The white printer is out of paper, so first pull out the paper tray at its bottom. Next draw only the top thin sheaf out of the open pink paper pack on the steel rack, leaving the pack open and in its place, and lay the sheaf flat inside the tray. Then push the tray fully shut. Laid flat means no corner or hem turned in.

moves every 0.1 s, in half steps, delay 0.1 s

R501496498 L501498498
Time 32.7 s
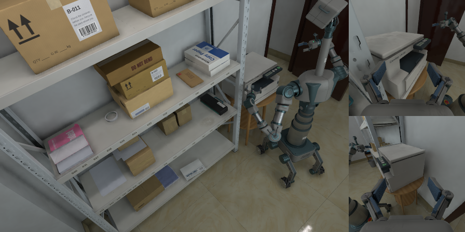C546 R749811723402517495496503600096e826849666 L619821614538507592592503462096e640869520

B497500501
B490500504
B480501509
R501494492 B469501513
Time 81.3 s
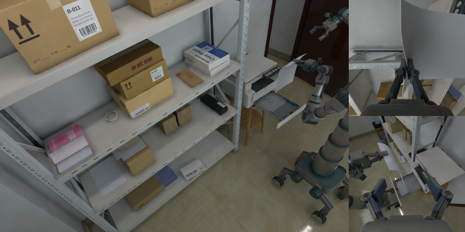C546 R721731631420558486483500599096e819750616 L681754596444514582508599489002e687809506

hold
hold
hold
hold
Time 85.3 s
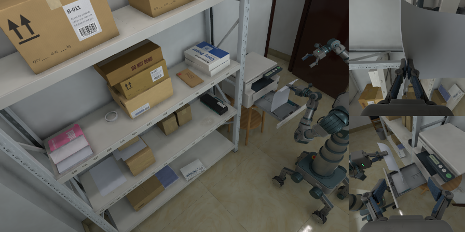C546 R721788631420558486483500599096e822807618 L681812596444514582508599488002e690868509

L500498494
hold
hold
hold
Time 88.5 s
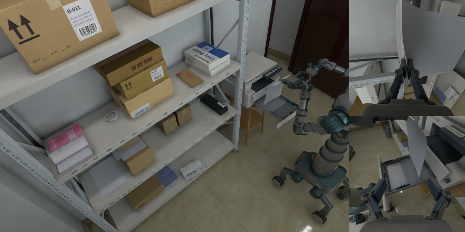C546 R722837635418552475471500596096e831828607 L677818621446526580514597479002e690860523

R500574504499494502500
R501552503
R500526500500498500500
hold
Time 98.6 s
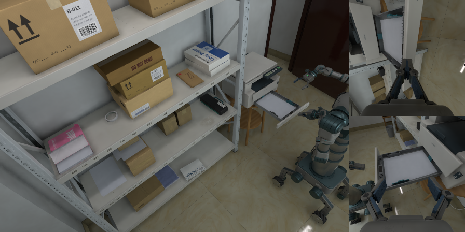C546 R722852637418550472467500595096e829835604 L711876573456562565535578449000e708876470

hold
L499498497
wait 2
R518490509 L498514499504500501500
R538482519 L494534504505500504500
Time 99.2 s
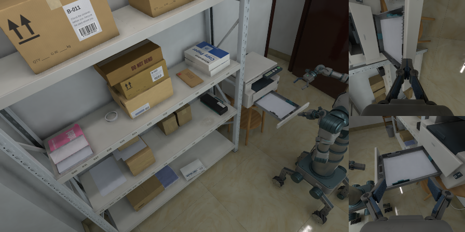C546 R722852637418550472467500595096e829835604 L710876573456562565535578449000e708876470

R560478523500502500500 L492550510507500505500e475502492
R574482520501506498500 L487554516507500505500
R563488509500518494500 L482536523
R541496499499528491500 L477512532502502501500
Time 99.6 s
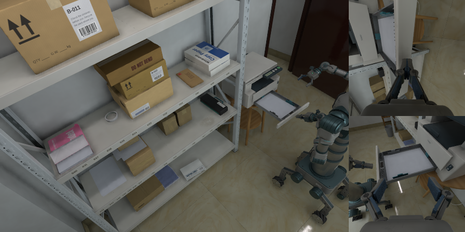C546 R734849642418551474470500595096e837831602 L708886576454558568532582452000e703876468

R530500490500532489500 L467498547
R529504486500534489500 L457496561e478500558
R532504484500536489500 L451496571e474496567
R533506483498536489500 L448496574e476494568
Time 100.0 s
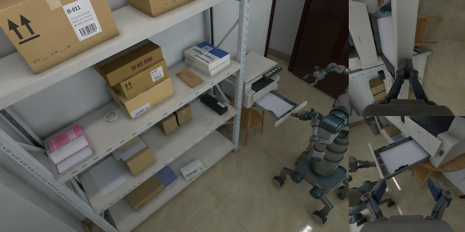C546 R742849641418557493493502600096e851821597 L702888586454557568532582452000e700876476

R533506481498534489500 L448496574e478490569
R535508481500534489500 L448496574e476488568
R535508481500534489500 L448494574e476484568
R536508480500534489500 L448494574e478480569
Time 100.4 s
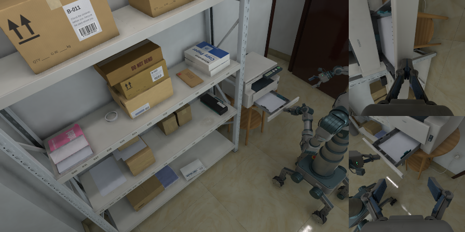C546 R750851637424563514519502598096e861802593 L691888603454557568532582452000e695875490

R535506477498534489500 L448494574e478476569
R535504477499534491500 L448496574e478472569
R528502483500528494500 L449496575e480468567
R521502489500522496500 L448496574e480464569
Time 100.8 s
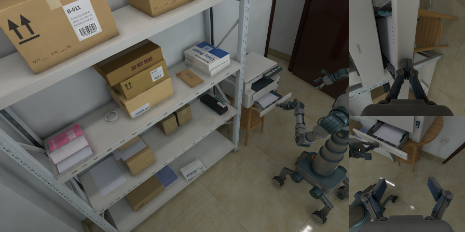C546 R758853633434569531543501590096e862783592 L679888620454557568532582452000e690870505

R511500494500512496500 L449496575e480460569
R503498497 L451496571
L460494558
L472494539
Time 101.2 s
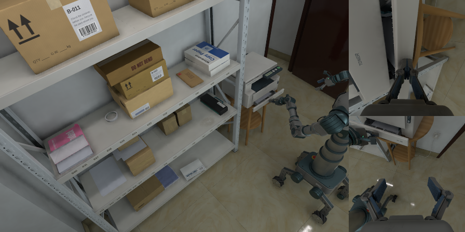C546 R761854631439571537551499586096e863782591 L668888636454557568532582452000e685861520

L486494518
L494496504
hold
hold
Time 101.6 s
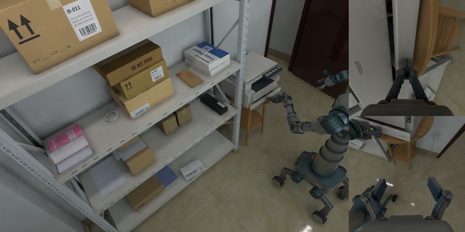C546 R761854631439571537551499586096e863781591 L664888642454557568532582452000e685857525

L498496499
L495496502
L493496508
L491496507
L493496508
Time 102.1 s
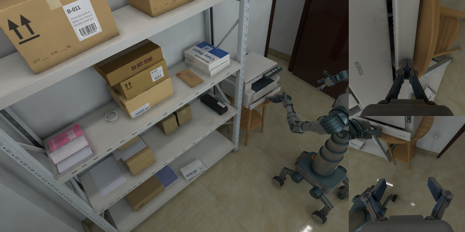C546 R761854631439571537551499586096e863781591 L664888643454557568532582452000e684857526

L493496506
L493496506
L493496508
L493496508
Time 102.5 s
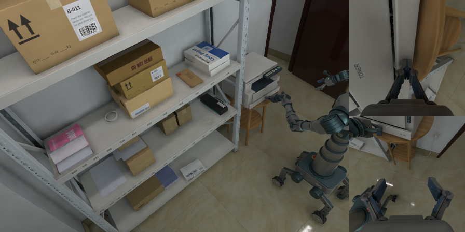C546 R761854631439571537551499586096e863782591 L662888645454557568532582452000e684855528

L493496508
L493498506
L493498508
L489498511
